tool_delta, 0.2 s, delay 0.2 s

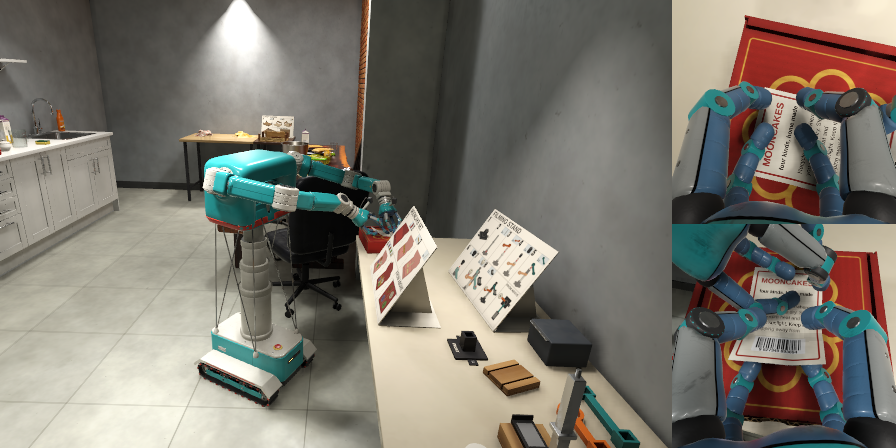R 202 615 1758, 80 57 20, -24 60 -77, 41, tips 0 -27 123, 26 0 123, 0 27 123, -37 0 124. L 276 625 1760, 23 77 -60, -47 -45 -76, 29, tips 0 22 123, 22 0 123, 0 -21 123, -21 0 123. Base. Camera 700, 1 32 95, 100 -3 0

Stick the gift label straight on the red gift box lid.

R498502495500500500501t500500500i500500500m500500500r509500499 L497496506500499500512t500500500i500500500m500488503r490500503
